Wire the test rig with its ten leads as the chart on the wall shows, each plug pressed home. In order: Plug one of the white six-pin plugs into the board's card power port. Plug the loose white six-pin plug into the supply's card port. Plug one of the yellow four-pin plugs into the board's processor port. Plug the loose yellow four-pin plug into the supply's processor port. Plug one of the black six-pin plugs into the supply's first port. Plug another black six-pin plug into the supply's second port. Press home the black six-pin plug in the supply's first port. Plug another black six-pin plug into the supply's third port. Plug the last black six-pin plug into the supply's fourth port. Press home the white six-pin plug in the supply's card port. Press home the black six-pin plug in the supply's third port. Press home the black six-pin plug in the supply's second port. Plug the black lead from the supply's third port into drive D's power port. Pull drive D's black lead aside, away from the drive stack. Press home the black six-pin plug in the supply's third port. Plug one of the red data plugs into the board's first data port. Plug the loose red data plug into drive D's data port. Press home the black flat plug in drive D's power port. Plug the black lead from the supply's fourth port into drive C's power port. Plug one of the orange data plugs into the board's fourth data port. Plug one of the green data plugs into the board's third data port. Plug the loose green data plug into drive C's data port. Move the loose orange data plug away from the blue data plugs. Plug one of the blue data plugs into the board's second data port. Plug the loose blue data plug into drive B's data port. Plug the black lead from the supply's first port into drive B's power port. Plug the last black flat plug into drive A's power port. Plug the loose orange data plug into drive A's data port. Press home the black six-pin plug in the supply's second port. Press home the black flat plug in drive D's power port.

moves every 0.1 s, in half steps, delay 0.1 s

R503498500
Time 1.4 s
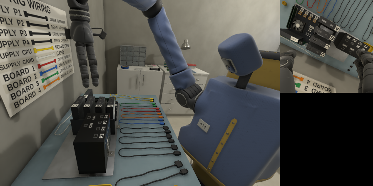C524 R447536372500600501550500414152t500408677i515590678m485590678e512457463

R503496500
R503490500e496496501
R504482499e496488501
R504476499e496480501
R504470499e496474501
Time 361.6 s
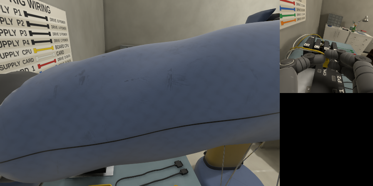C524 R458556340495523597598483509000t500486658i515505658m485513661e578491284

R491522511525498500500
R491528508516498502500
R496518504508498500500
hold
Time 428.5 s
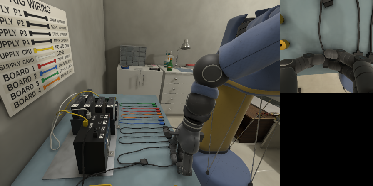C524 R540605336494600500505500600003t500485659i515504660m485515660e624446312

R497470503
R493462501
R490462501e490476510
R494474503e486486508
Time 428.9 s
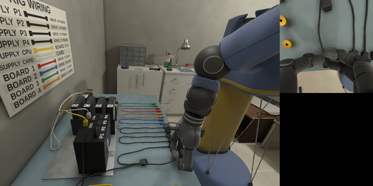C524 R539600336494600500505500600003t500485659i515505660m485515660e625442313

Re493500501
hold
hold
R493472498501498516500
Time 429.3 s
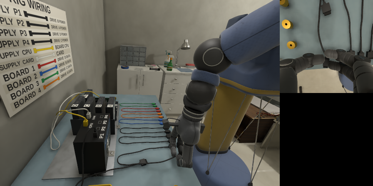C524 R538597336495600500505500600003t500485658i515505660m485515660e624439314

R484446498501496533500
R486434497501496538500
R484438498500496540500
R476444498501496541500e608528487
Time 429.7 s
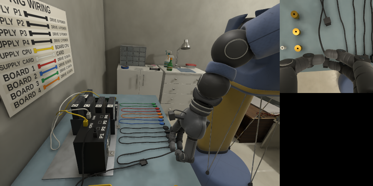C524 R535588335477597501502500600003t500485658i515505660m485515660e641439312

R472448497501496541500
R467454498501496541500
R462458498501496541500
R460464500501496541500
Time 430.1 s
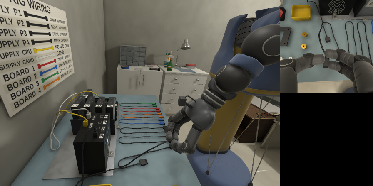C524 R528577334450587499499500600003t500485658i515505660m485515660e662445310

R456468498499494542500e562592489
R452470499499494542500
R448474501498496541500
R446478499497496542500
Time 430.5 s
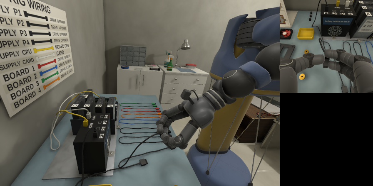C524 R518570334428569497495499600003t500485658i515505660m485515660e675462307

R445480501497496542500
R443482499497496542500
R441482499497496542500e506642506
R441482502497494542500e494646511
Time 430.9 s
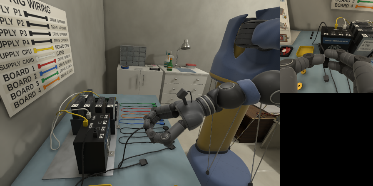C524 R505566333411546494493499600003t500485658i515505660m485515660e681488307

R441482502497494542500e483648517
R439482501495494544500e474648522
R439484501495494544500e461644526
R435488505495496538500
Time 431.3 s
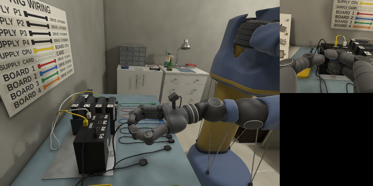C524 R491561332402519490489499599003t500485658i515505660m485515660e677515309

R431492512495496532500
R433496518497496523500
R440502522498498513500e432556516
R445504523e435534511
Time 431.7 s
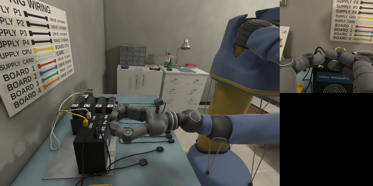C524 R477560333401497487487499599003t500485658i515505660m485515660e665537314

R452506522e442528509
R473502515e463518505
R493498507e484506501
hold
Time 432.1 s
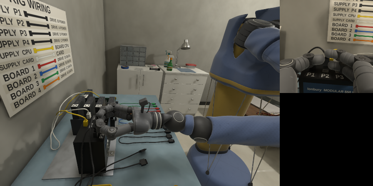C524 R467562337401495487487499599003t500485658i515505660m485515660e655542316

hold
hold
hold
R500496503
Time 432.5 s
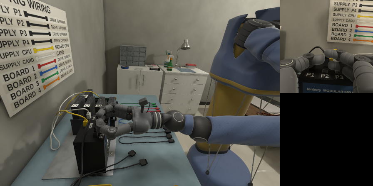C524 R467561337401495487487499599003t500485658i515505660m485515660e655542316

hold
hold
hold
R507504502507500513500
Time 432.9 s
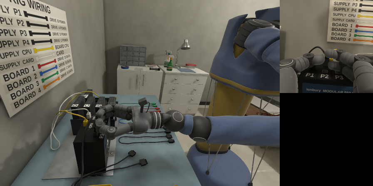C524 R467561337401495487487499599003t500485658i515505660m485515660e654542316

R511510500512500521500
R510510499508500517500
hold
hold
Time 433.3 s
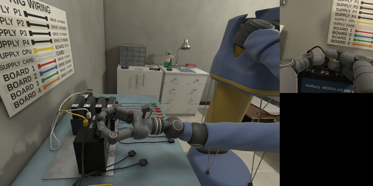C524 R468563337402485486488492599003t500485658i515505660m485515660e656551320

hold
hold
R501498504501500501500
R501500504
R501502501501500501500
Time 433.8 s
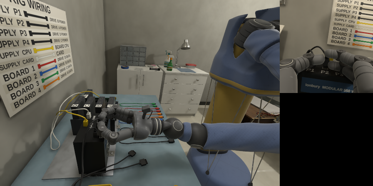C524 R468564337402485486488491599003t500485658i515505660m485515660e656552321

R501502501
R503502503
R501502504
R500502503
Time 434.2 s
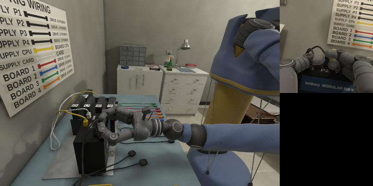C524 R468564337402484486488491599003t500485658i515505660m485515660e656553321

R501504501
R501504501
hold
hold
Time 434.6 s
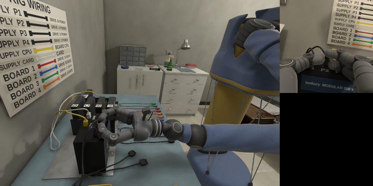C524 R468565337402484486488490599003t500485658i515505660m485515660e656554322

hold
R499504501
R499506501
hold
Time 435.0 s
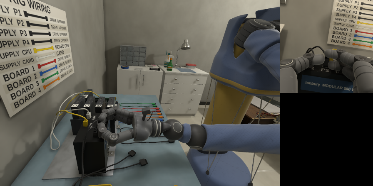C524 R468565337402484486488490599003t500485658i515505660m485515660e655554322

R499508504
R499510504
R497510503
R497510503
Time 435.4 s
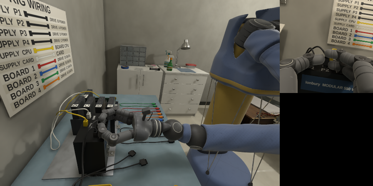C524 R468565337402484486488490599003t500485658i515505660m485515660e655554322

hold
hold
R497512503
hold
R497514503
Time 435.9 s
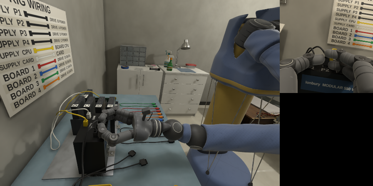C524 R468565337402484486488490599003t500485658i515505660m485515660e655554322

R496516504
hold
R496518504
Re493502501
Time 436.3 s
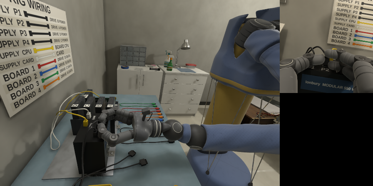C524 R468565337402484486488490599003t500485658i515505660m485515660e655554322

hold
hold
hold
R496508504t500512493i500491494
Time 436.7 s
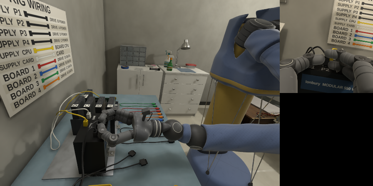C524 R468565337402484486488489599003t500485658i515505660m485515660e655553321

R496502504t500508497i500498497m500493497
Rt500502499i500506499m500497499
R497500503t500500501i500508499m500499500
R497498503i500507499
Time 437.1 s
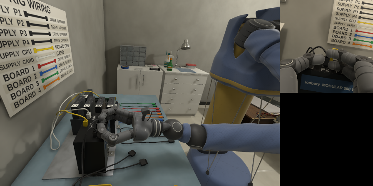C524 R468565337402485486488490599005t500485658i515509660m485515660e655553321

R499496501m500498500
R500494503i500502500
hold
Ri500499500m500498499
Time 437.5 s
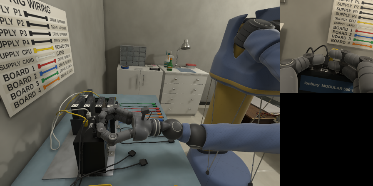C524 R467565337402485486488490599008t500484659i515514660m485515661e655553321

Rt500500499
Rt500501499i500496500
Ri500496501m500499500
Ri500496501
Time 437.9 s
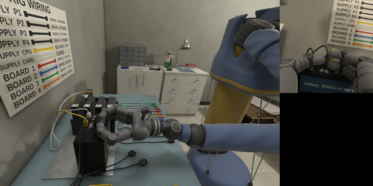C524 R467565337402485486488490599007t500484659i515512660m485515660e655553321

Ri500495500
Rt500504498i500497498m500496498
Rt500509495i500495496m500492496
Rt500513492i500493494m500488493
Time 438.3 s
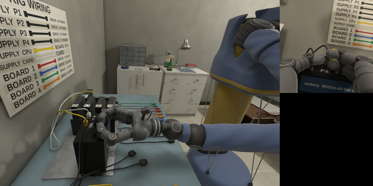C524 R467565337402484486488490599004t500485659i515507659m485515661e655553321

Ri500494496
Rt500513492i500495498m500486493
Rt500512493m500485493
Rt500511493i500499500
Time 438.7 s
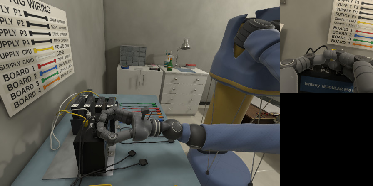C524 R467565337402484486488490599000t500487658i515501655m485516661e655553321

Rt500507496i500502502m500488495
R500498503t500505497i500504502m500490495
R499500501
R499502501t500507496i500501501m500489495
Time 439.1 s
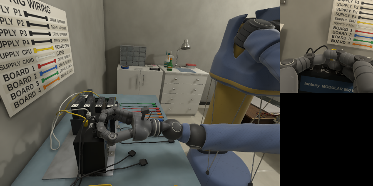C524 R467565337402484486488490599001t500486659i515503657m485516661e655553321

R499504504t500508495i500499499m500488494
R499506504t500509495i500498499m500487494
R497506503t500511493i500497498m500486493
R499508501t500512492i500497498m500485492
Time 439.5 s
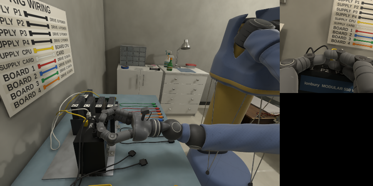C524 R467565337402484486487490599000t500487659i515503656m485516661e655553322

Ri500497498
Rt500513492i500497499m500484492
hold
hold
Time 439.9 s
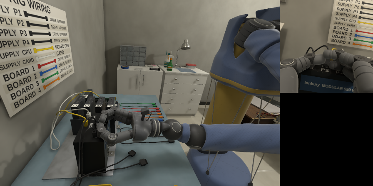C524 R467565337402485486488490599000t500487659i515501656m485516662e654553322

R499500504
R499494504
R501484504
R504474504m500483491
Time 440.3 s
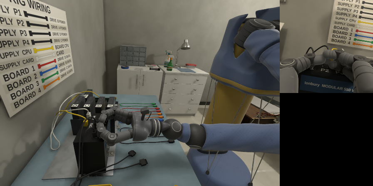C524 R467565337402485486487490599000t500487659i515501656m485517662e655553321

R506478503t500511493i500499499
R506488503t500507495i500502501m500486493
Rt500505497i500503502m500488494
hold
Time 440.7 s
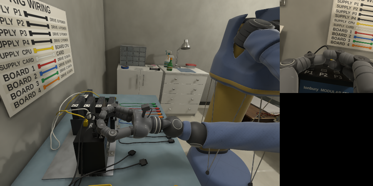C524 R468562338402484486488491599000t500487659i515502656m485516662e655552321

hold
hold
hold
hold
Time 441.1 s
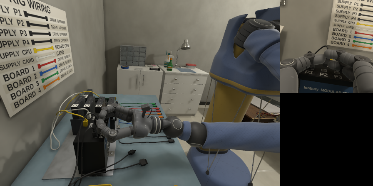C524 R468562337402484486488491599001t500486660i515503658m485516662e655552321

hold
R519460490500500497500e512466483
R536426479500500494500e533432468
R554426475502500484500t500507495e554400458
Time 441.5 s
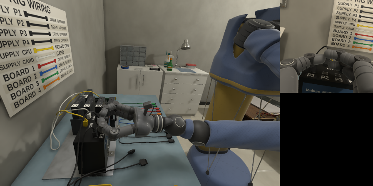C524 R470557335402486486487491599001t500486660i515503658m485516662e657550319

R563450475502502473500t500507496
R563470475502502465500t500508495i500499499
R557486481502502462500t500509494i500498499m500487494
R553496485503502460500t500511493i500497498m500486493e534362472
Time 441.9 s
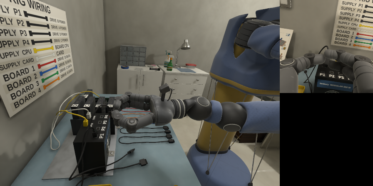C524 R483549330401506486486492599001t500486660i515503657m485516662e670525311

R551502489505502462500t500512492i500497498m500485492e523360478
R551508492505502462500t500513491i500497498m500484491e507364485
R547512496503502460500e494368489
R544518499503502460500t500514491i500497499m500483491e480376491
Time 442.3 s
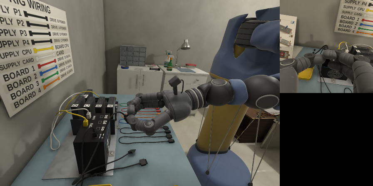C524 R493551328406532488485493599000t500487660i515501656m485516662e677498307

R541522505503502460500e468382495
R541526508503502460500e458388499
R541528508503502460500
R541528508505500459500
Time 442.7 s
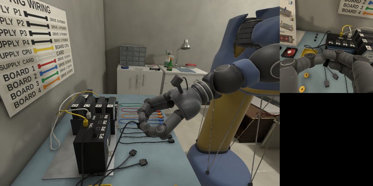C524 R503558328418557490484495599000t500487660i515500656m485516662e674473306

R538526508505500459500
R538530508505502459500
R538532508503502460500
R539536509503500460500e421436510
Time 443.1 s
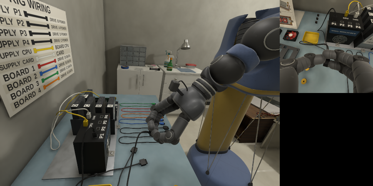C524 R512565329437578492484497599000t500487660i515500656m485516662e664455307

R538542510505500459500e412446510
R538552510505502459500e411464509
R538562510505502462500e405484509
R538570513505502462500
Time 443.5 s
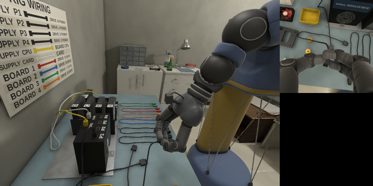C524 R521576331461592495484498599000t500487660i515500656m485516662e649444310

R539578515505502462500
R537578515503502463500
R535572513503500466500
R528556512503500477500e431524506
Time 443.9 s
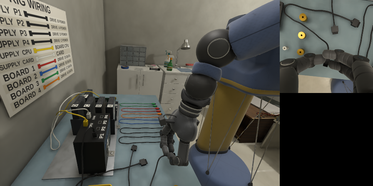C524 R529593333486599498484500599000t500487660i515500656m485516662e631445311

R523542509500500489500
R521530505
R518524504t500510494i500500499m500484492
R511512503501500499500t500507496i500503501m500487493
